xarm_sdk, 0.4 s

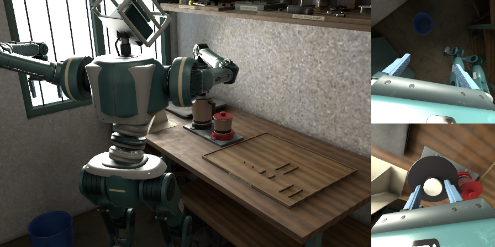R 591 -159 216, 0 0 -100, -4 -100 0, 56. L 195 476 285, -1 0 -100, 17 -99 0, 110. Base. Camera -1211 -536 779, 90 23 -38, 24 -97 -3
right.set_servo_cartesian([590.7, -158.8, 215.8, -179.9, 0.0, -2.2])
right.set_gripper_position(433)
left.set_servo_cartesian([195.5, 475.6, 285.0, -179.7, 0.4, 9.8])
left.set_gripper_position(850)
base.move(0.0, 0.0, 0.0)

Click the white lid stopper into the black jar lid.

right.set_servo_cartesian([571.6, -161.3, 247.1, -179.8, 0.1, -2.2])
right.set_gripper_position(541)
left.set_servo_cartesian([195.5, 475.5, 284.9, -179.7, 0.4, 9.8])
base.move(0.0, -0.2, 0.0)
